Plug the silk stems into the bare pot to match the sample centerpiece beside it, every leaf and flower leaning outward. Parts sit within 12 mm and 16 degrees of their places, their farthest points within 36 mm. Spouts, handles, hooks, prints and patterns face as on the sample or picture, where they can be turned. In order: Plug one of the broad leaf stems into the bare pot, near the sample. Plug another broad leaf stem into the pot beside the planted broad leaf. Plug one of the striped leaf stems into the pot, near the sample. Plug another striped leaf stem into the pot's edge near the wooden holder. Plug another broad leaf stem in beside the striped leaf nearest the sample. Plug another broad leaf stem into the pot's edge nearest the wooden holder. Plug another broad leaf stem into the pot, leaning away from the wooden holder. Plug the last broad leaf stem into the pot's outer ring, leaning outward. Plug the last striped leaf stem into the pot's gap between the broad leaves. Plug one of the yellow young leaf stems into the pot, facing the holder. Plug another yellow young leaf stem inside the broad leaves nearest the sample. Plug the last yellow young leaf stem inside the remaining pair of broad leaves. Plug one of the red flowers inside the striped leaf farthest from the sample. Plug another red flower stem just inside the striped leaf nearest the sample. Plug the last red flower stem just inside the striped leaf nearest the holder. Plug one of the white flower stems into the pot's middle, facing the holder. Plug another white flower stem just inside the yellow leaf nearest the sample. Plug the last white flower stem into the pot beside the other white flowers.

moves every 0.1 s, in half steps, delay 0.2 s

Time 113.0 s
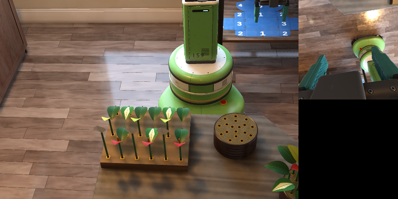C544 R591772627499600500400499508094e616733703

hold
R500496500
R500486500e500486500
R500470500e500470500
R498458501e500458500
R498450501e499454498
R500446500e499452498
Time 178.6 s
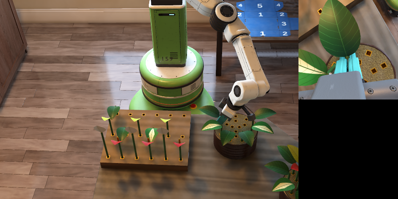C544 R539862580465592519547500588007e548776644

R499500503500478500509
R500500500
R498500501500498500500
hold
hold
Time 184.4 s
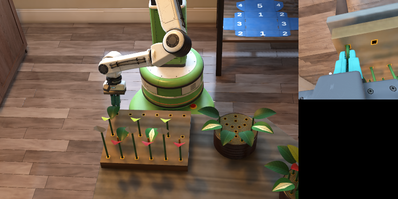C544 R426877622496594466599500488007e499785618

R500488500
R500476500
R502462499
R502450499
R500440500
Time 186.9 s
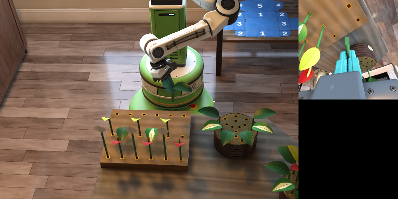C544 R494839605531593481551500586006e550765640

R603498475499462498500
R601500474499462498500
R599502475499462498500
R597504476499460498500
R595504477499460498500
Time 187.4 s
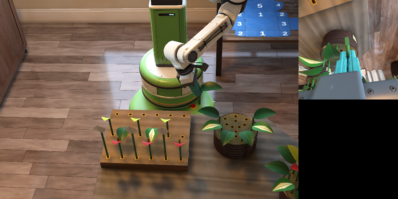C544 R521839598537593493518500598006e560762653

R591506478500462500500
R587508478500462500500
R579508477499462498500
R574508480499462498500e494502490
R568510482499462498500
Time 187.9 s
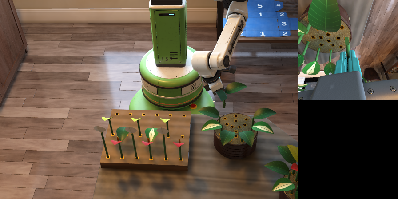C544 R546841592537593507481500598006e562764658

R563512482499462498500
R552516486500462500500
R544514488500464500500
R534516492501464497500
R526518492501466497500
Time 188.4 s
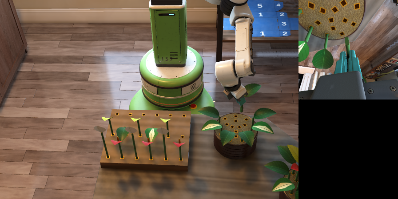C544 R563844588532592520448500585006e560766654

R513520495499480498500
R504520500
R498512501500500500500
R500504500
hold
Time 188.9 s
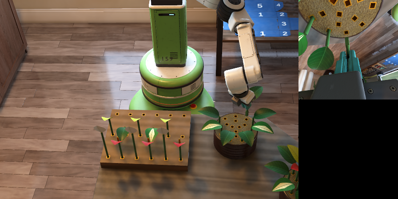C544 R567849587529592526433500574006e556769650

hold
R500512500
R500526500
R498528501
R500520500
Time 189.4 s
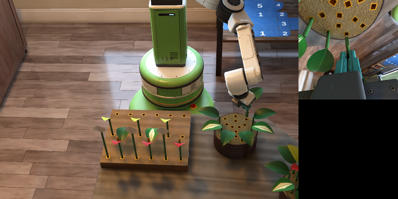C544 R567851586529592526433500574006e555770649

R500512500
R500508500
hold
R500504500
hold
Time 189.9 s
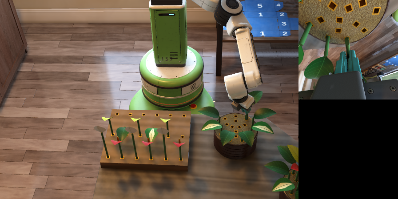C544 R567855586529592526433500574006e553773649

hold
R498512501
R498524501498498501500
R500530500498496501500
R500532500500492500500e486510487
R500528500500484500500
R500522500498480501500
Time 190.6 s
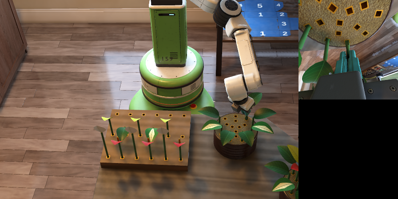C544 R567859586528592527431500573006e552774648

R501518502498480501500
R501516502498482501500
R501514502498488501500
hold
R499514503
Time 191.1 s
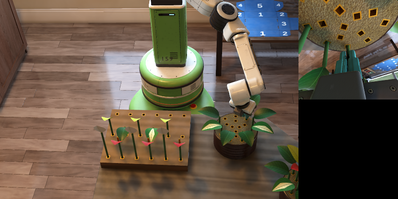C544 R567862586524592532421500561007e548776644

hold
R499510503498502501500
R498506501498516501500
R498502501498528501510
R498500501498522501509
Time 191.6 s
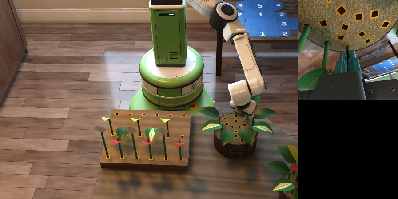C544 R567862586523592532420500560007e548776644

hold
hold
R498498501
R496490498500506500500
R495480496500510500500
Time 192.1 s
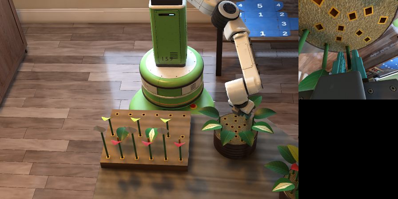C544 R567863586527592528429500570017e550776646

R493470492500508500500
R490462490
R486454487
R481452488500500500506e507472492
R464454490498496501500
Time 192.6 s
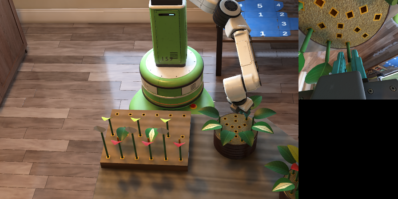C544 R566857585528592526433500574016e552773647

R443462498496494505500
R426472503495492507500
R412478507492488509500
R399484510490486510500e503514512
R392490514488486511500e500520512
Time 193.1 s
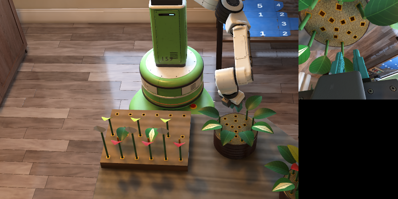C544 R554846583525594525430500571022e554769647

R389496516486484512500e496528514
R387500517486482512500
R385504518485480513500
R384508516482480513500
R387510517482480513500
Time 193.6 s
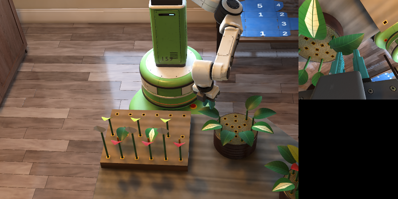C544 R525844587512598516420500560022e553776651

R389512516482478513500e476546511
R389514516481478511500e473546509
R388516514478480510500e467548507
R388520514480480509500e462550506
R390522513480480509500e455550503
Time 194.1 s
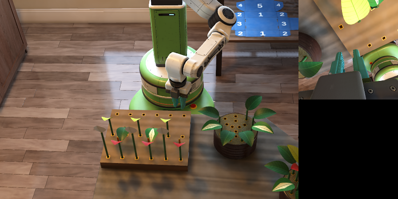C544 R495846591500600500410500544022e548789655

R391524512479480508500e451550498
R393526511481480507500
R394530508482482506500
R399534505484484505500
R406536501486486504500
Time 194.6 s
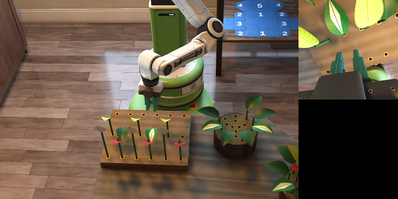C544 R465853594495598481403500526022e535802655

R417540497486488504500
R432542493488492503500
R447546489491494501500
R470548485e469510495
R490548483e485504497
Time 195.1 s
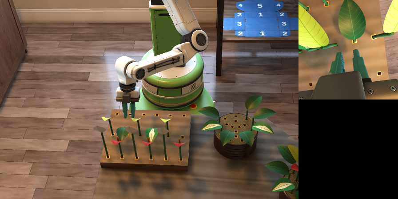C544 R441863594495594468401500514022e518812653

R500542484e491504501
R497534488e491504501
R499524491
R500516493
R498508497
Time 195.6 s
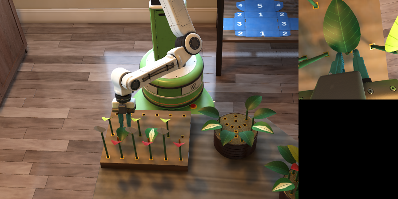C544 R437875590496594466401500513022e512814652

hold
R501500502
hold
R500498500500500500478
hold
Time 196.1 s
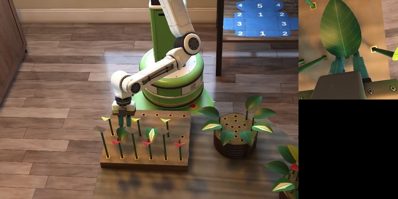C544 R437877589496594466401500513022e511815652

hold
hold
hold
hold
hold
hold
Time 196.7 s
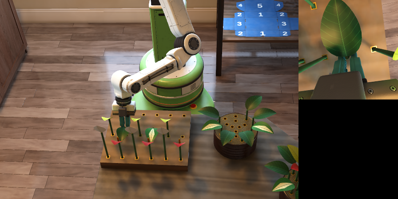C544 R437877589496594466401500513008e511815652

hold
R500490500
R500476500
R500462500
R500450500
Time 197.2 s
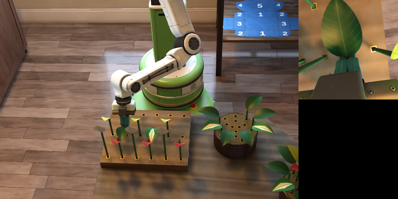C544 R437876589496594466401500513006e511814652

R499440498
R501434497500502500500
R505432501500514500500e526474478
R513432502498530501500
R521436504500538500500
